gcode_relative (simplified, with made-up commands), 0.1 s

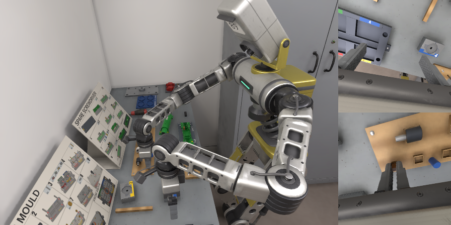R 532 5 31, 0 0 -100, -11 -99 0, 9. L 465 297 153, 0 0 -100, 0 -100 0, 110. Base. Camera 496 766 758, -8 -85 -52, -99 14 -7

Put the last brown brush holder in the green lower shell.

T1 G91 G1 X0.1 Y0.1 Z5.2 A0.0 B0.0 C0.0 S8.2
